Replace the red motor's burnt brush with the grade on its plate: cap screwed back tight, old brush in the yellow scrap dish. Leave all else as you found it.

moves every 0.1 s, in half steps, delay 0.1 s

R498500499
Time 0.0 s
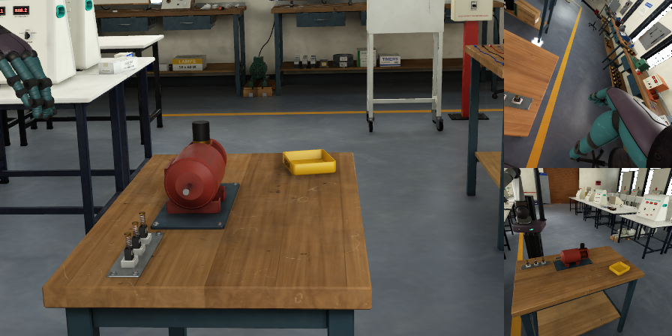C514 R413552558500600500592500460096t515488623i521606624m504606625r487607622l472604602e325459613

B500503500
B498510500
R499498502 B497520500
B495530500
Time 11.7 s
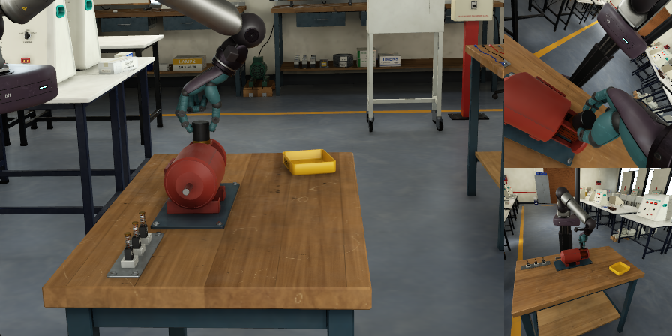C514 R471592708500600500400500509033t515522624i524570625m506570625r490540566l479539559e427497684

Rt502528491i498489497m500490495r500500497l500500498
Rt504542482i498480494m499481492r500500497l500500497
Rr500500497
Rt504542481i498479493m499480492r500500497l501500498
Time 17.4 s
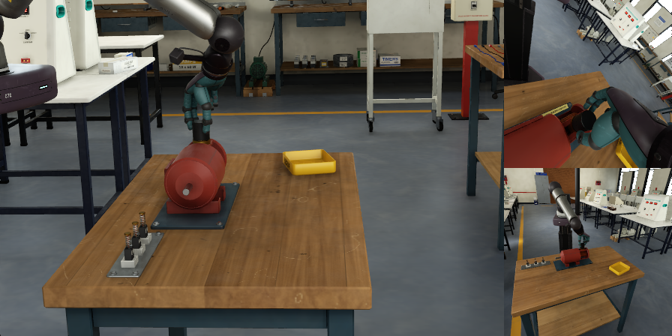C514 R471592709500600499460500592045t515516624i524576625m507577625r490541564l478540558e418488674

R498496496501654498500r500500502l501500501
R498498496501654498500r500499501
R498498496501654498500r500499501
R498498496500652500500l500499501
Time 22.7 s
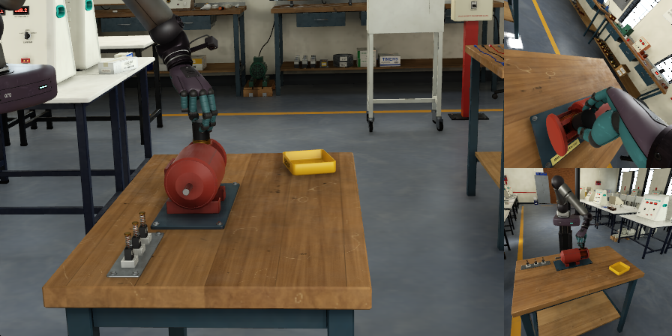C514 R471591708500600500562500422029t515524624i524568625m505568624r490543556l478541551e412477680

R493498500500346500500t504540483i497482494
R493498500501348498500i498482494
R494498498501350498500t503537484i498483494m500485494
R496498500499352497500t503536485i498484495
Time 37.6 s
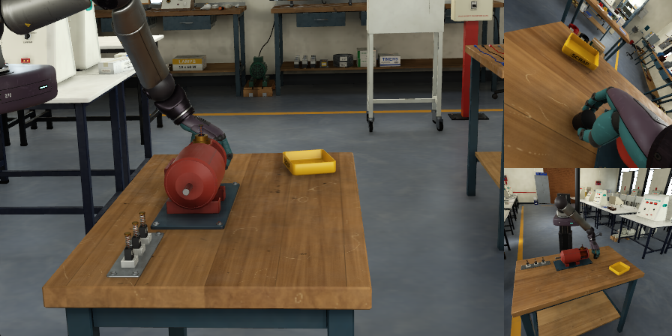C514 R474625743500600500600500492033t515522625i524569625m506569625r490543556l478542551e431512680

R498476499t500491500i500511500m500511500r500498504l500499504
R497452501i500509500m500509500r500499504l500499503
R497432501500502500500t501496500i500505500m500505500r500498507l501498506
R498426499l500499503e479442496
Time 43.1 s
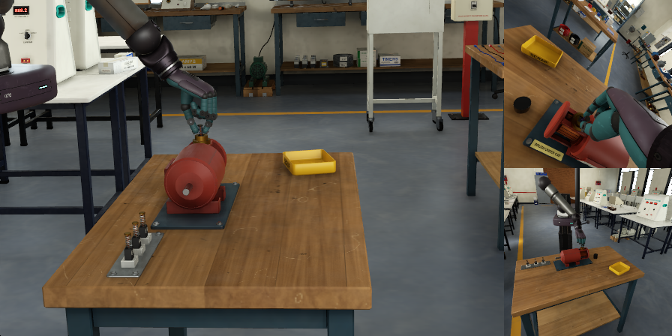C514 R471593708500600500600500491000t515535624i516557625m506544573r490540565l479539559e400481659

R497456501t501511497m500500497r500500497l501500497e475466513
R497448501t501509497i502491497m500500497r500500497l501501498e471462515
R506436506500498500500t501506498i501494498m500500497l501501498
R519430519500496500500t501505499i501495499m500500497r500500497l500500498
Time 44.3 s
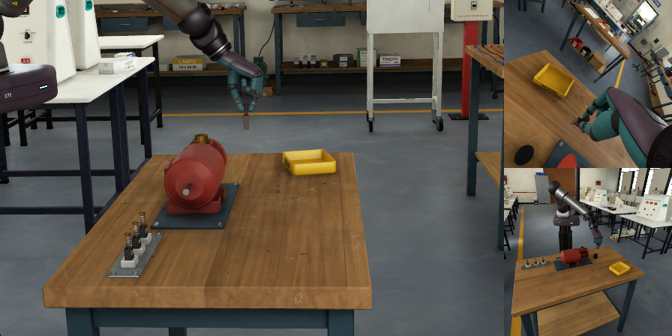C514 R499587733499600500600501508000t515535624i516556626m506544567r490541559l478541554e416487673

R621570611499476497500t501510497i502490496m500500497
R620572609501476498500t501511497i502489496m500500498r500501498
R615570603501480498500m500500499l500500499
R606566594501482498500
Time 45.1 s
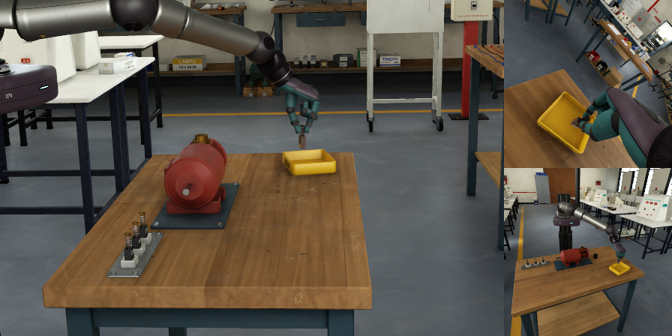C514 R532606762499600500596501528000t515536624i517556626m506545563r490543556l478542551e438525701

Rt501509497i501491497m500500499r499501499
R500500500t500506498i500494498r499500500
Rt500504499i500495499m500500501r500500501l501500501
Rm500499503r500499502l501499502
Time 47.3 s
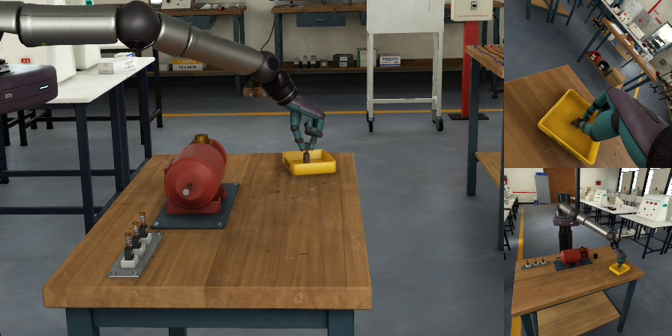C514 R534618763500600500596500528001t515535624i516556626m506544566r490542559l479541553e439535706

hold
hold
R498500499500498500500t500504499i501496499m500500501l500500501
R498500499500496500500t500501500i500499500m500500501l500500501
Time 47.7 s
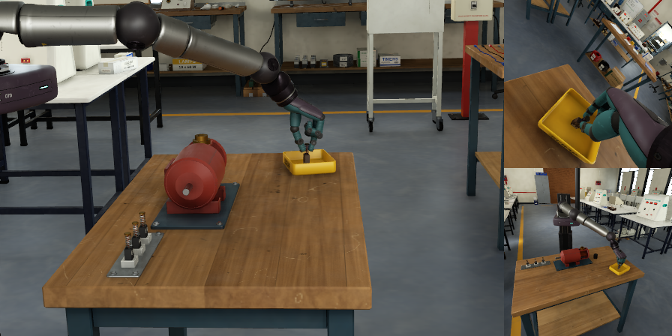C514 R534618763500600500596500528001t515535624i516556626m506544566r490542559l479541553e439535706

R498500499500498500500t500499500i500501500m500500499l500500499
R496496500500502500500t500497500i499503500m500500499l500500499
R496484500t500495500i499505500
R497466498t500490500i499512499m500500502r500500502l500500502
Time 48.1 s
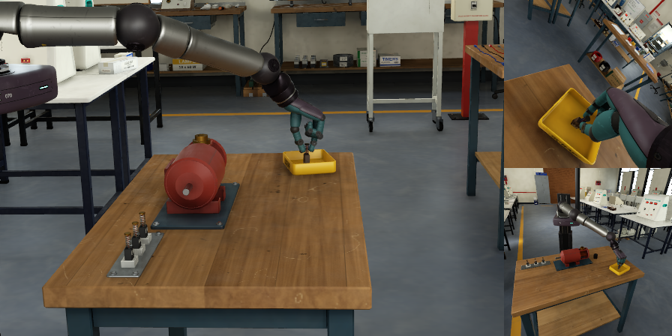C514 R534618763500600500596500529003t515534624i516557626m507545566r490542559l478541553e439536706

R493446488t500494500i499509499m500501504r500500503l500500503
R485434476500502500500t500497500m500499506r500500504l500499503
R468428443501504498500i500501500r500500502l500500503
R447430409m500499504r500500502
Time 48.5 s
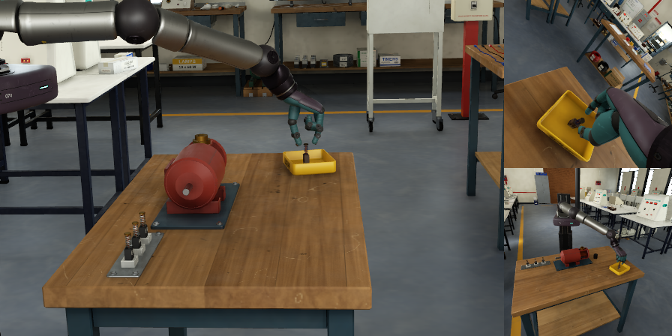C514 R534614763500600500596500528016t515526624i515567625m507545569r490542561l478540555e439531704

R431438379501506498500r500500502l501500502
R418446361500506500500
R412454353500508500500r500499501
R410460349501508498500r500499501l500499501
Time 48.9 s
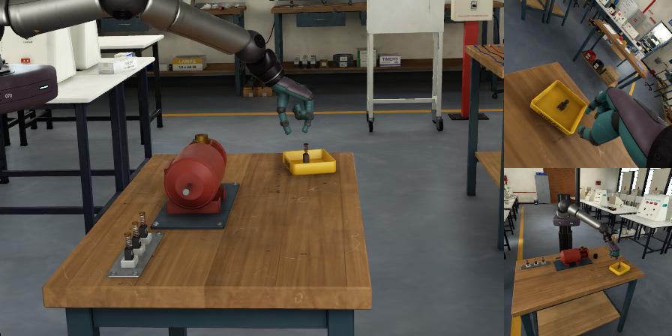C514 R525602747501600500597499525015t515526624i515568625m507543573r490541565l478540558e434516686

R411464347501510498500
R409468346502510497500
R409472346500510496500r500500501
R409474346502510494500
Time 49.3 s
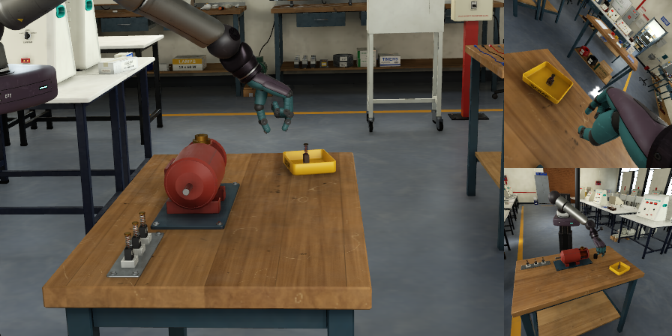C514 R512597724503600500598497521015t515526624i515568625m507544574r490540565l478539559e422502668

R409476346503510492500e394444413
R409478346501512491500e387456413
R407482345502512489500e381470411
R406484347502512489500e373484413
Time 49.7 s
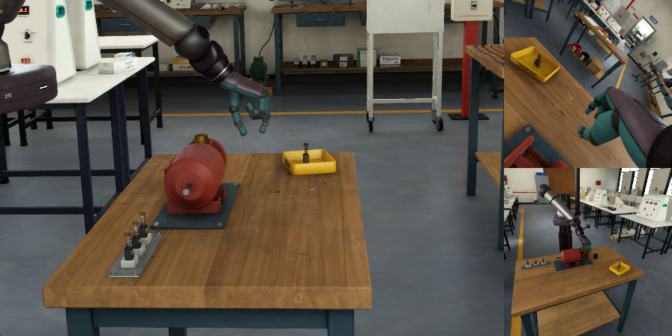C514 R499593700507600501599493515015t515526624i515568625m507544574r490540566l478539559e406493654

R406486347501512487500e364498412
R408488348503510485500e356510417
R408490348501510484500e350522422
R408494348501510484500e346532432
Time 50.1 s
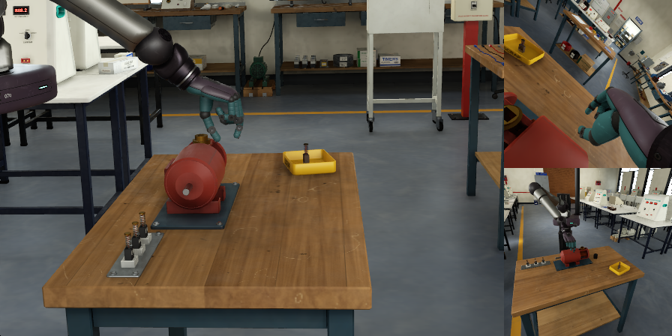C514 R485590677514599501599486509015t515526624i515568625m507544574r490540566l478539559e385492640

R408496348502512482500
R409498346500512481500
R408502348501512479500
R408508348500510478500
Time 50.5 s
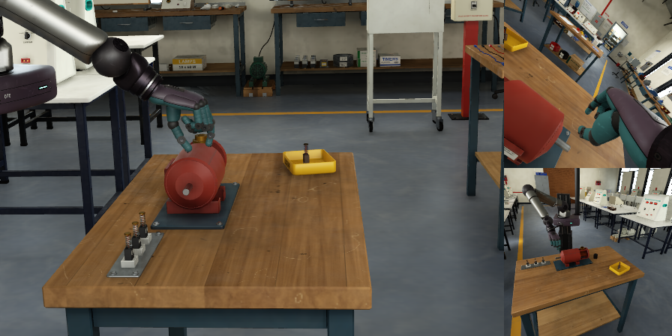C514 R471590653523597501597477503015t515526624i515568625m507544574r490540566l478539559e361497631

R408514348500510478500
R408520348499510480500
R410530349499510480500
R413540355499508480500e413562498
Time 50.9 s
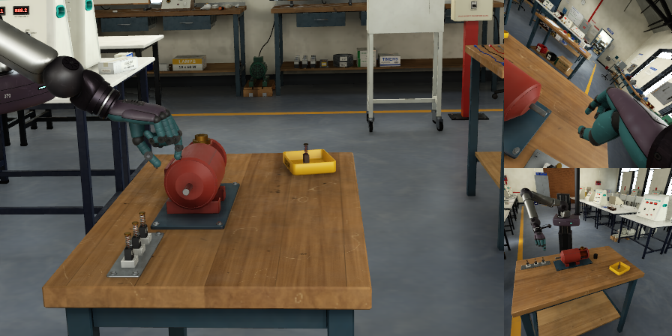C514 R458591629534594499594466498015t515526624i515568625m507544574r490540566l478539559e340505628

R420554370499508483500e430572498
R431566389498506484500e447576497
R449572420499506487500
R466570449499504490500
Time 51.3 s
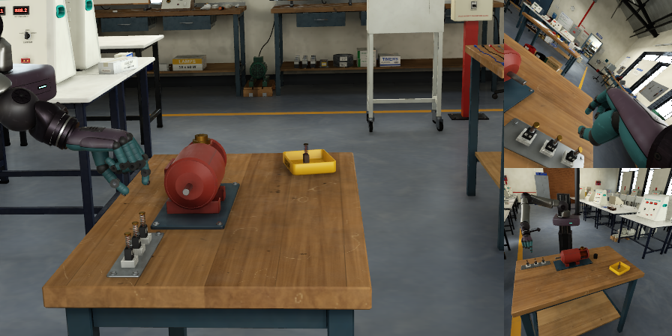C514 R446598608543590497590457494015t515526624i515568625m507544574r490540566l478539559e328515627

R483550475
hold
hold
hold
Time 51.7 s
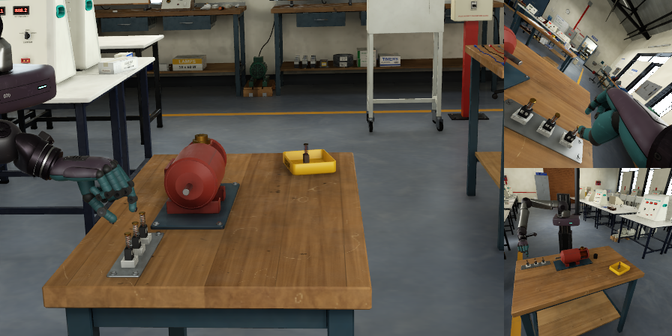C514 R442607601547588497588453492015t515526624i515568625m507544574r490540566l478539559e325525627

hold
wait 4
R501498506
hold
hold
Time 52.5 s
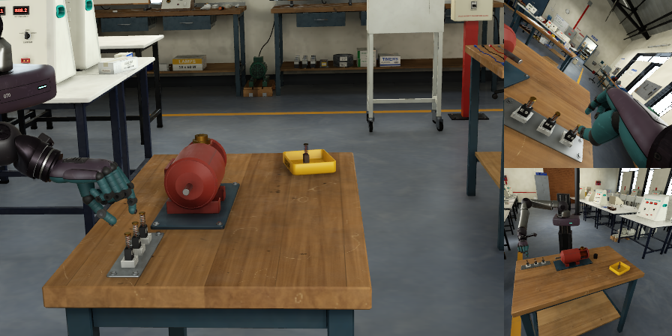C514 R442608601547588496588453492015t515526624i515568625m507544574r490540566l478539559e325526627

hold
hold
R506502502502500530500e571416493
R516506498504498560500e661338502
R523510491504498579500
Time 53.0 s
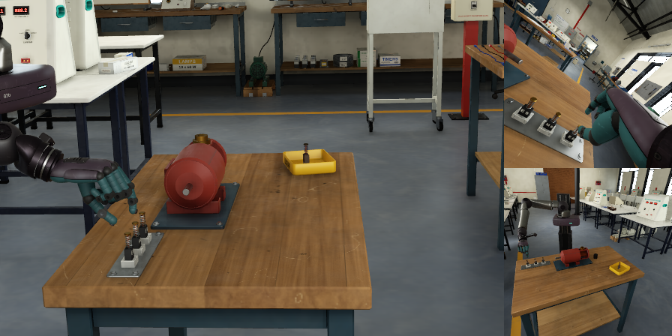C514 R442608602545589497589455492015t515526624i515568625m507544574r490540566l478539559e326524626

R525512483504500579500
R519512481501504558500
R511516486499504535500
R503522492
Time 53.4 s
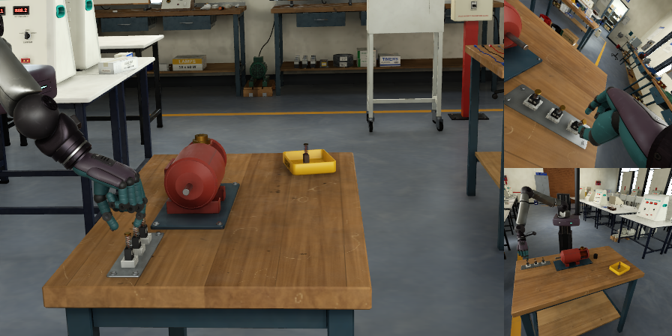C514 R444612600507600501599493493015t515526624i515568625m507544574r490540566l478539559e361498630

R498526499
R499528502
R501528503
R501520503
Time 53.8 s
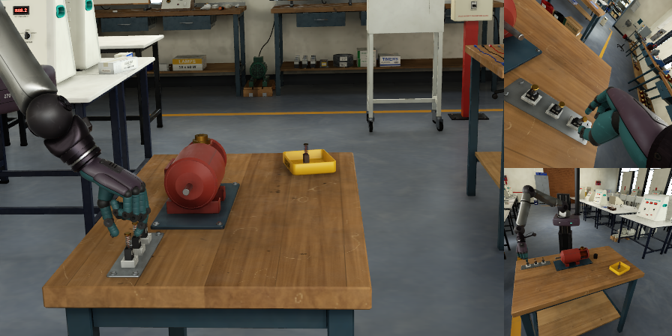C514 R444616599500600500600500491015t515526624i515568625m507544574r490540566l478539559e368498631

hold
R498504503
hold
hold
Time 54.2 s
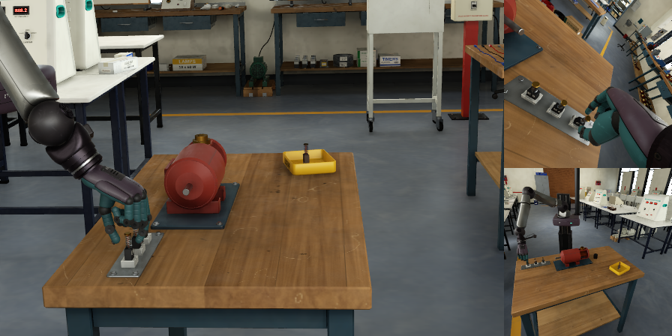C514 R444618599500600500600500491015t515526624i515568625m507544574r490540566l478539559e368500630

hold
R499498502
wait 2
R500498500t500505500i500495500
R501498498
Rt500505500i500495500
Rt500505500i501494500
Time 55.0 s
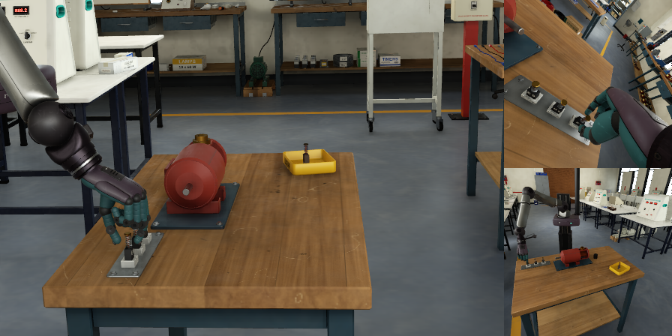C514 R444618599500600500600500491010t515529624i515564626m507544574r490540566l478539559e368500630

Rt500504500i501495500
Rt500505500i501494500
Rt500505500i501495500
Rt500501500i500496500
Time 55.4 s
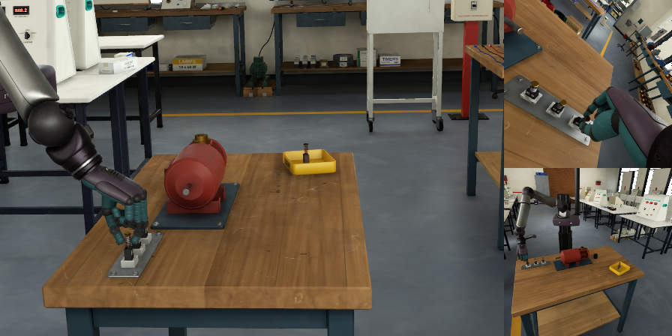C514 R444618599500600500600500491002t515534625i516559626m507544574r490540566l478539559e369500630

Rt500504498i500495498r500500499
Rt501508497i501491497m500500498r500500497l501501498
R499488502t501513496i502489496m500500497
R499474502t501512496i502490496m500500497r500500497l501501497
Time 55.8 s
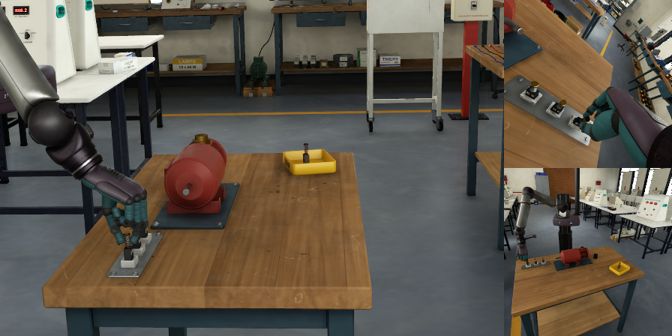C514 R445618599500600500600500491000t515535624i516556626m507544573r490541565l478539559e369500630

R498456503t501513496i502489496m500500497r500500497
R498440503m500500497r500500497l500500498
R498412503t500508498i501492497m500500497r500500497l500500498
R501388506t500505499i500494498m500500497r500500497l500500498
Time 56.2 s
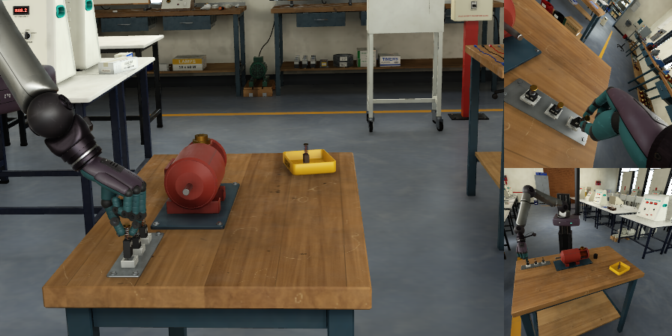C514 R444613599500600500600500491000t515536624i516557626m507544569r490541561l479540556e368496632

R505368525i501494498m500500497r500501498l500501498
R510362554
R519376593t501506498m499500500
R527396627
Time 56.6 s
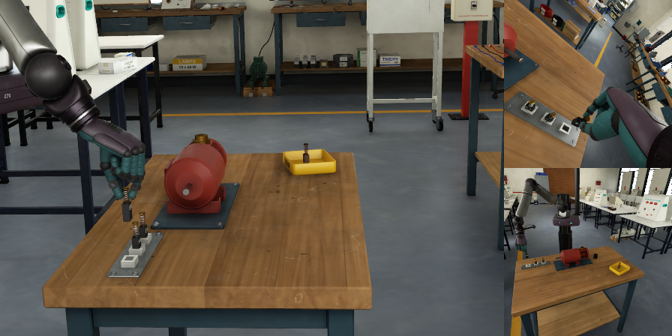C514 R445595601500600500600500491000t515535625i516557626m507544566r490541559l478541553e368482640

R534418650t501507498m500500501
R536432661t501508498i501492498m500500499
R537442667t501509497i501491497m500501498r499501499l500500499
R536448669t501510497i501490496r500501498
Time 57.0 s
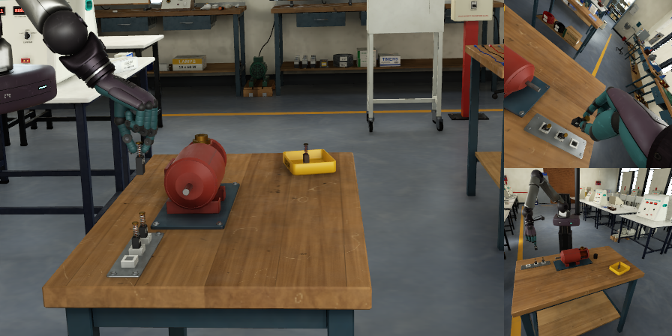C514 R450581622500600500600500491000t515535624i516557626m506544566r490541559l478541553e369468654

R535454670t502511497i502489496m500501498
R536458673t502512496i502489496r500501498l500501499
R536462673m500500498
R537464674t501512496
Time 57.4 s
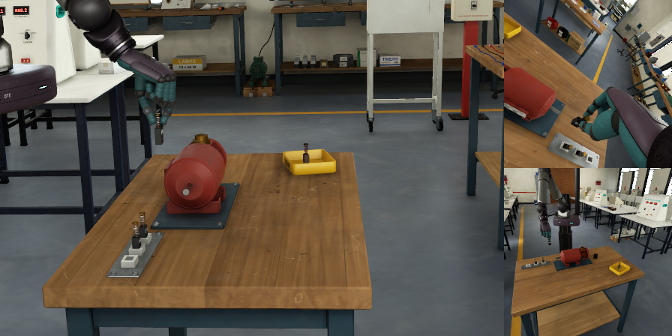C514 R456573647500600500600500491000t515536624i516556625m506545564r490542557l478541552e372458669

R537468671t501510497
R537472671t501506498i501493498
R536478666t500505499i500495499m500499502r500500501l501499501
R534484658m500499503r500499502e527486613
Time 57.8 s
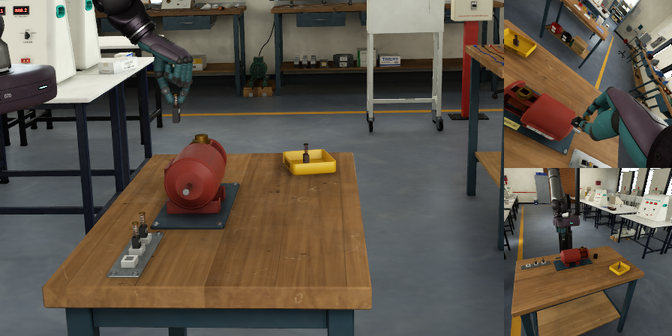C514 R463569674500600500600500491000t515536624i516557626m506545563r490543556l478542551e377452687

R531494651i501494498l501499502
R531506644m500500502r500499502
R524520621
R517534587
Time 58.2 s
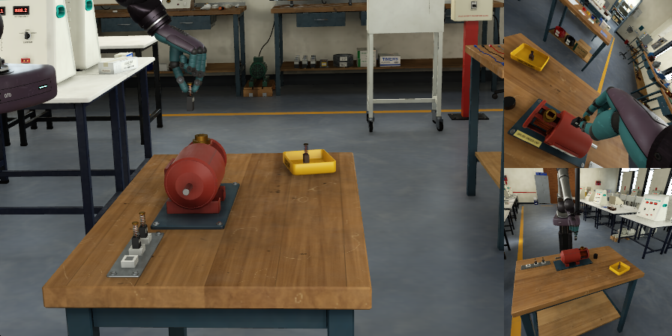C514 R468568697500600500600500491000t515535625i516557626m506544566r490542558l479541553e382451705

R507536552
hold
R499512509
hold
